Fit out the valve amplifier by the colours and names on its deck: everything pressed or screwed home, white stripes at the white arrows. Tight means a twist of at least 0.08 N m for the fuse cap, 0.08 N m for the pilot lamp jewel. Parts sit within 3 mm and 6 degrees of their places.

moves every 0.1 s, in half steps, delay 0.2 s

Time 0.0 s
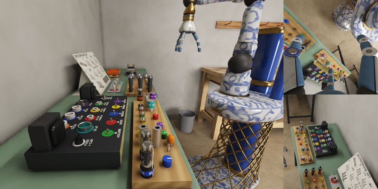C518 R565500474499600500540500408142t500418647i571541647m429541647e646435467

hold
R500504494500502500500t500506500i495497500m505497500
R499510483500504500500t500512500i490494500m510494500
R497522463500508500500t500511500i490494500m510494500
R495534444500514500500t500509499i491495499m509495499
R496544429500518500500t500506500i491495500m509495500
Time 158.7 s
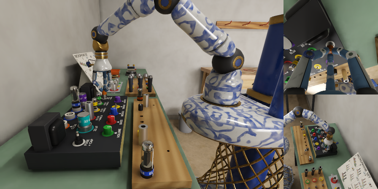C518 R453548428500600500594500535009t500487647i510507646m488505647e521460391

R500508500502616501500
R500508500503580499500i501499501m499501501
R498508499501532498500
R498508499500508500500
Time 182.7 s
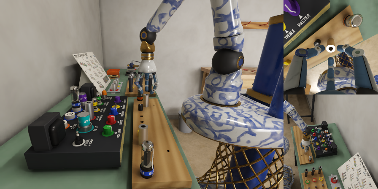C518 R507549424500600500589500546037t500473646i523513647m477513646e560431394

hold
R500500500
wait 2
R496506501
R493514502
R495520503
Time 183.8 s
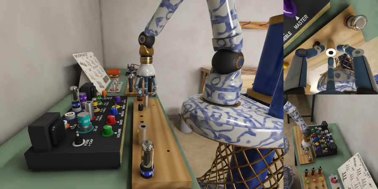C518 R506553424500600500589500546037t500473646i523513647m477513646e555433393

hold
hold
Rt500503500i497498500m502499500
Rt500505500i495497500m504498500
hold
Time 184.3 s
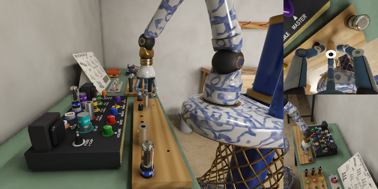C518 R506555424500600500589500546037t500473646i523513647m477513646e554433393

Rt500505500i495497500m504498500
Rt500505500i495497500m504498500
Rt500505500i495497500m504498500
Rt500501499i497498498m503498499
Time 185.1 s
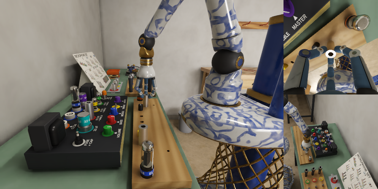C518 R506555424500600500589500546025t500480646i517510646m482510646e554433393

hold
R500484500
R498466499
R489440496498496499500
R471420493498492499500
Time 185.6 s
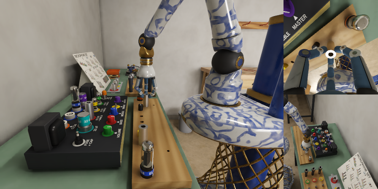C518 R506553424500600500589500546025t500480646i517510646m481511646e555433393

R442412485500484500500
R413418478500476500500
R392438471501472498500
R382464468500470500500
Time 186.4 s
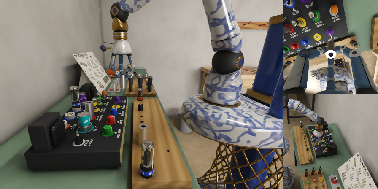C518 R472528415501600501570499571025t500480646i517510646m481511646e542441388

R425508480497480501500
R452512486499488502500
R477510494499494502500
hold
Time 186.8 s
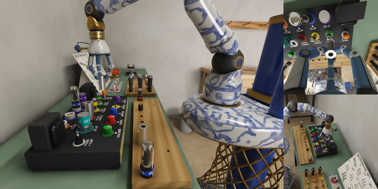C518 R454529410501600500557499582025t500480646i517510646m481511646e531449388

hold
R500500500499500502500
hold
hold
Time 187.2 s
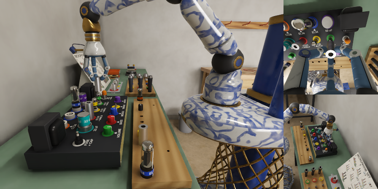C518 R451530409501600500555500584025t500480646i517510646m481511646e528451388

R501504498
R501510498499500502500
R499514497
R500516500
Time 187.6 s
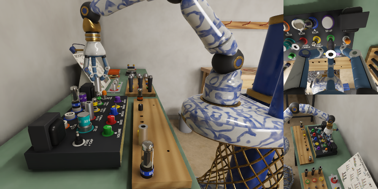C518 R451530409500600500555500584025t500480646i517510646m481511646e529451388

R500522500
R500530500
R500540500
R499548502
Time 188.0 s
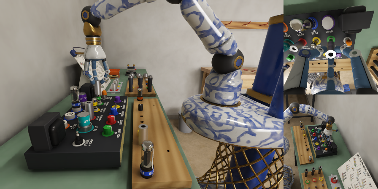C518 R451534408499600499555501584025t500480646i517510646m481511646e528452388

R501544503
R502534501
R501518498
hold
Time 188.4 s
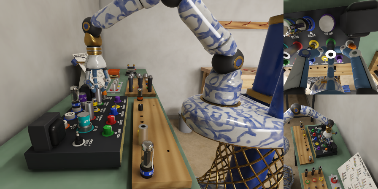C518 R451544409500600499555501584025t500480646i517510646m481511646e526454387

hold
R500502500t500505498i492496497m508496497
Rt500518491i477487486m523487487
Rt500531481i463479469m537479470
R500502500t500537473i457475456m544476457
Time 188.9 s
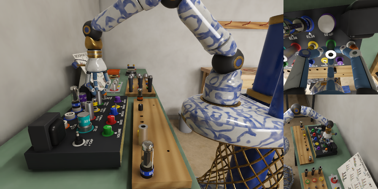C518 R451546408499600499555501584024t500481646i517510646m482511646e525455387

R500502500
Rt500535474
R500502500
Rt500534475i456476456
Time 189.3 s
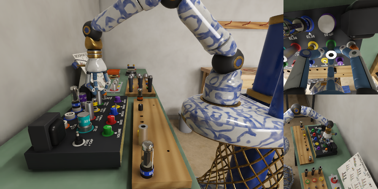C518 R451546408499600499555501584020t500484644i516509645m483510645e525455387

hold
R500504500
R500512500
R500520500
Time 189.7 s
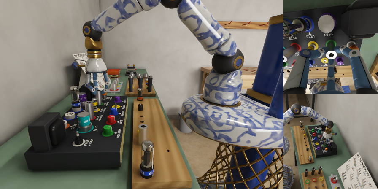C518 R451546408499600499555501584020t500484644i516509645m483510645e525455387

R501526503
R500532500t500534475i457475457m542475459
R500532500
R501530503501500498500
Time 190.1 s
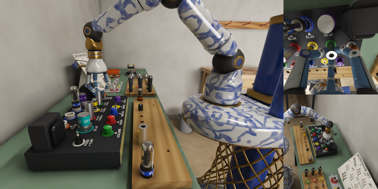C518 R451547408498600499555501584020t500484644i516509645m483510644e525455387

hold
hold
R499518502
R499508502
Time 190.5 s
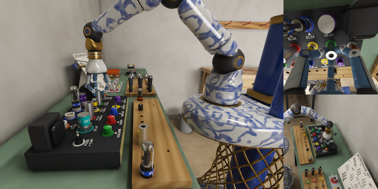C518 R451547408498600500555501584020t500484644i517508645m484510644e525455387

R501502503
R501498503
R501498503
hold
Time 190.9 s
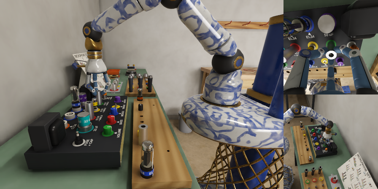C518 R451547408499600500555501584020t500484644i517508645m484510644e525455387

hold
Rt500519490i473486483m525485484
Rt500500499i499500500m501500500
Rt500499500i501500500m500501500
R500500500m500501500
R500500500t500501499
Ri499500499
hold
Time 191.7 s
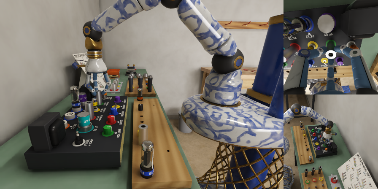C518 R451546408499600500555501584026t500480645i519509646m481511645e525455387

R502492501500498500500t500500499i500500499m500500499
R504476501500496500500
R516456501500482500500
R537436504500462500500t500501500
R559440505500440500500t500499501i502502501m499501501
R578464507501420498500t500497502m498501502
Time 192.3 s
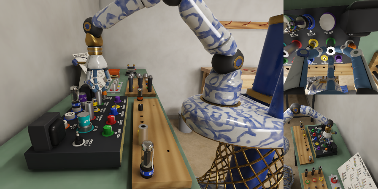C518 R453541409499600500549501587026t500480644i519509645m482511645e528452388

R589488506501408498500t500496502i502503502m497501502
R590504506501404498500m498501501
R592528507499404497500
R594558508499402497500t500499500
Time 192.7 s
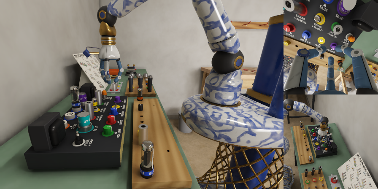C518 R471533410499600500487500599031t500477646i521512647m479512646e547437393

R588578508501408498500t500499500
R582586506501414498500
R568576505501428498500
R547556505501450498500
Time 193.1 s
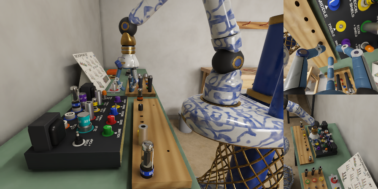C518 R488544412499600500431499572033t500476646i521512647m479512646e553433397

R527532502499472497500
R511512499
R503502499500498500500
R500500500
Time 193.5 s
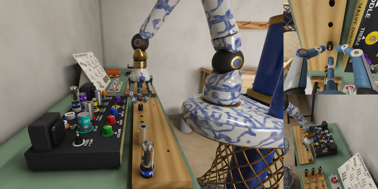C518 R499557413500600500408500540033t500475646i521512647m479512646e552433400

hold
R500502500
R501508496
R501516496
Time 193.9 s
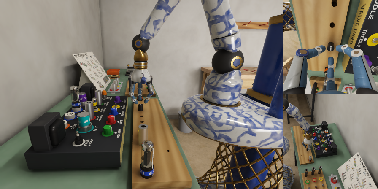C518 R499557413500600500408500539033t500475646i521512647m479512646e552434400

R501522498
R501522498
R500518500
R500510500
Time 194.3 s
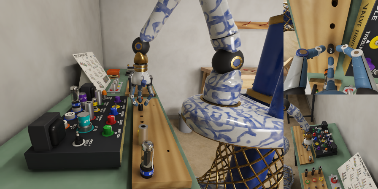C518 R500561412500600500408500539033t500475646i521512647m479512646e549435400

R500504500
hold
hold
Rt500502500i497498499m502499500
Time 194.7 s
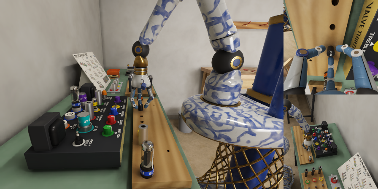C518 R500563412500600500408500539033t500475646i521512647m479512646e548436400

Rt500504500i495497499m504498500
Rt500504500
Rt500504500i496498500m504497500
Rt500504500i496498500m504497500
Rt500504500i496498500m504497500
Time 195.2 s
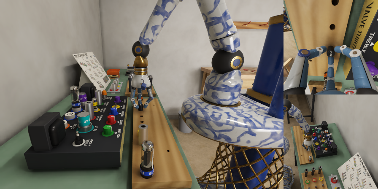C518 R500563412500600500408500539025t500479646i517510646m482511647e548436400

Rt500504500i496498500m505498500
Rt500501499i497498498m503499498
Rt500502499i497498498m504498498
Rm503498498
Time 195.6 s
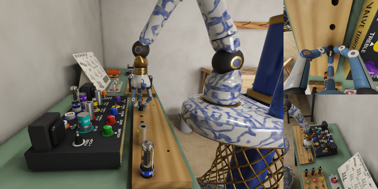C518 R500563412500600500408500539019t500482647i515509647m485509647e548436400

Rt500502499
hold
hold
R499482497500496500500
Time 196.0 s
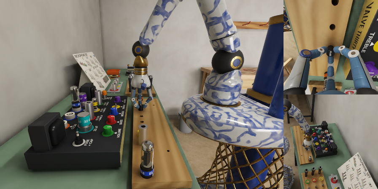C518 R500563412500600500408500539019t500482646i515508646m485509647e548436400

R495460490500488500500
R483432469500466500500
R467414447500442500500
R455422424500418500500
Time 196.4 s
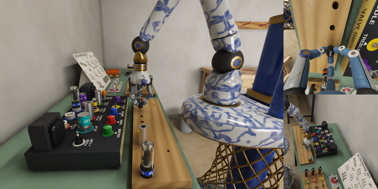C518 R498555409500600500404500527019t500482646i515508646m485509647e554433399

R446440409499402497500
R441468403499396497500
R441490403498394499500
R444500402498394499500e452526472
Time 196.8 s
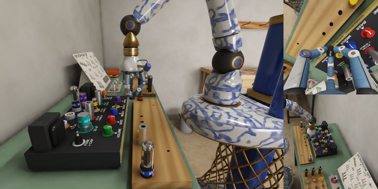C518 R489542393500600500405501469019t500482646i515508646m485509647e556432397

R444502402497394501500
R442502401497394501500
R441500403497392501500
R443500404499394502500
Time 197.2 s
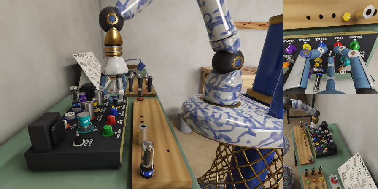C518 R476542371501600500457501410019t500482646i515508646m485509647e546438392

R444500402499394502500
R446502407498400499500
R450502414498408499500
R464506438497432501500
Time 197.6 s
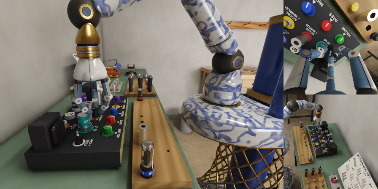C518 R463542347501600501544500410019t500482646i515508646m485509647e529452384

R477510461497458501500
R489508484499480502500
hold
R502500501499500502500
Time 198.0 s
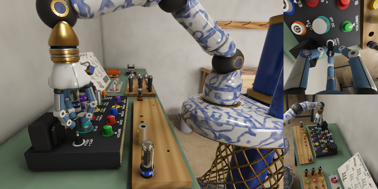C518 R457543338501600500572499431019t500482646i515508646m485509647e523460380

hold
hold
R499502502
R499506502
R500512500m502497498
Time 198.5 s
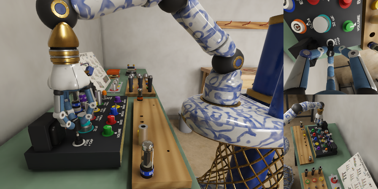C518 R457543337500600500573500432019t500482646i515508646m485509647e523460380

R500514500
R500516500
R502518501
R502520501
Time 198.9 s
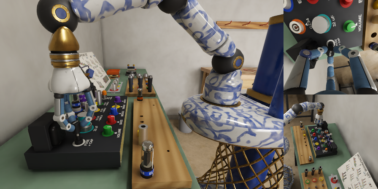C518 R457546337500600500573500432019t500481646i515508646m484508646e523460380

R500518500
R500512500i498499499m503499499
R500506500500506500500
R499500502500534500500i498498499
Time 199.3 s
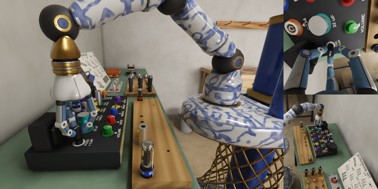C518 R457550338500600500573500432019t500481646i515508646m484508646e522462380

R498500499500564500500
R498500499499578502500
R499500502499576502500i497499499
R499500502500546500500
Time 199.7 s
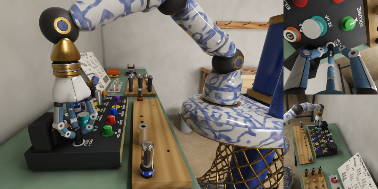C518 R457551337500600500554500416019t500482646i515508646m485509646e523462378

Rm501497499
R500500500500502500500
hold
hold
